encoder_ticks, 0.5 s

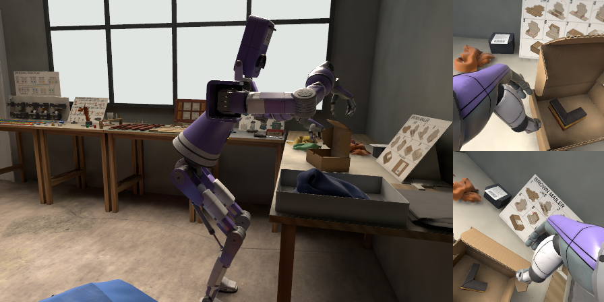R joints 119 9 -60 87 54 -98 49, 572 66 1070, -1 -1 -100, 96 29 -1, 50, tips 15 15 124, 21 79 125, 4 80 125, -12 81 122. L joints 56 71 -28 130 52 -60 86, 495 214 908, 15 -54 -83, -93 -36 7, 50, tips 15 -14 124, 23 -79 126, 6 -80 125, -10 -41 66. Torso joints 359. Base. Camera 353 -1458 1165, -21 96 -20, 97 22 2
3405,2147,1367,3037,2667,933,2609,50,15,15,124,21,79,125,4,80,125,-12,81,122,2688,2858,1726,3526,2635,1365,3025,50,15,-14,124,23,-79,126,6,-80,125,-10,-41,66,359,0,0,2048

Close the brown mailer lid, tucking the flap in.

3419,2067,1315,2927,2646,1000,2618,52,15,13,124,21,81,125,4,80,125,-12,81,122,2689,2839,1717,3525,2613,1356,3030,50,15,-14,124,23,-79,126,6,-79,125,-10,-41,66,359,0,0,2048
